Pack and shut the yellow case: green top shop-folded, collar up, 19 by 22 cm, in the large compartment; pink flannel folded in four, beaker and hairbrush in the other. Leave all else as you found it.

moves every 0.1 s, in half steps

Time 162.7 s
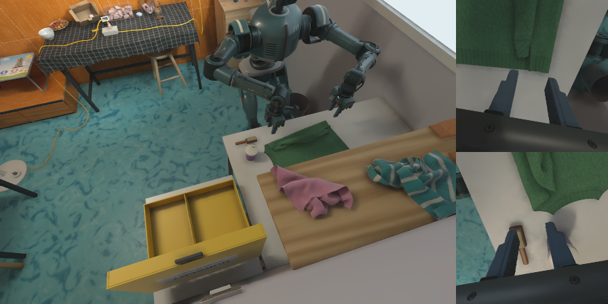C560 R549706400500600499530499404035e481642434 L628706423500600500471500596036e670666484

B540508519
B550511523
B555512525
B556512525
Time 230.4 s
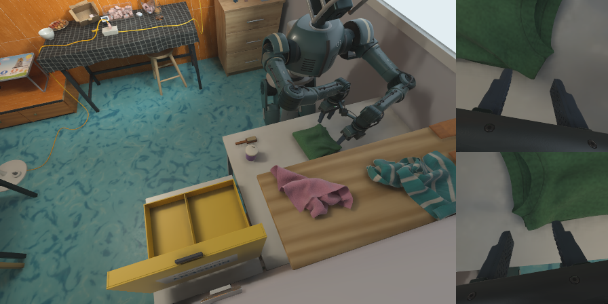C560 R623724427499600491409495459050e557652399 L638725393493600505591505541050e698675439

R495550497501500508500 L492550499493500505500
R497544496501500508500 L494542499493500505500
R500536498 L498534498
R500530500 L500530500
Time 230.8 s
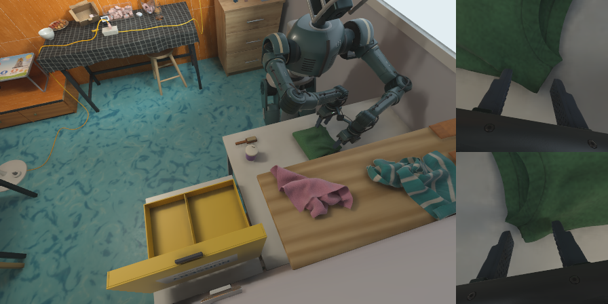C560 R622733427495600492409492459050e560657399 L637734392490600501591509541050e699680441

R500526500 L500526500
R500524500 L500524500
R500520500 L500522500
R500516500 L500518500
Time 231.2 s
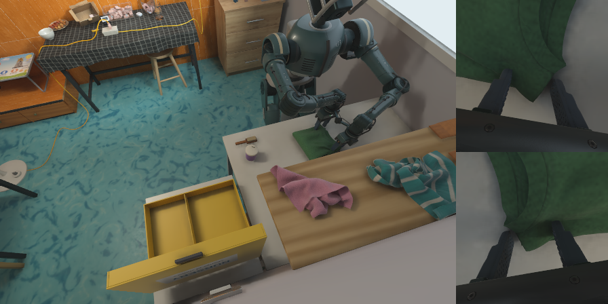C560 R622738427495600492409492459050e561660400 L637739392490599501591509541050e699683442

R500512500 L500512500
R500508500 L500508500
R500506500
hold
hold
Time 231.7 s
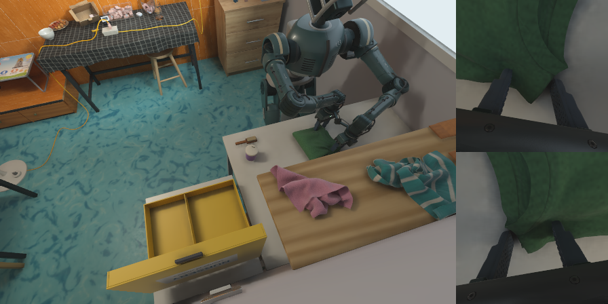C560 R622740427495600492409492459050e561661400 L637740392490599501591509541050e698684442

R500504500500500500500
hold
hold
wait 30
R498502500497500509500 L500504502497500509500
